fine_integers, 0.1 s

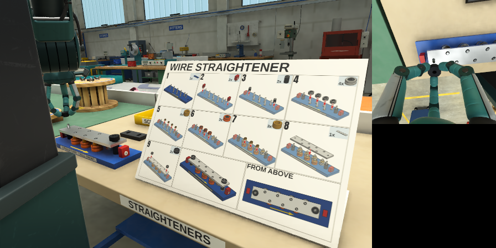R 425 307 112, -4 -2 -100, -85 -52 4, 24, tips 0 -18 152, 17 10 152, -19 11 152. Base. Camera -280 -297 295, 93 25 -28, 25 -97 -5
42488,30724,11239,27085,-15226,-346,2356,0,-1828,15232,1744,1007,15188,-1890,1091,15229,0,0,0

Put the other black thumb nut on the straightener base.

42620,30677,9930,27141,-15104,-344,837,0,-631,14659,336,202,14474,-392,192,14437,-1,0,1
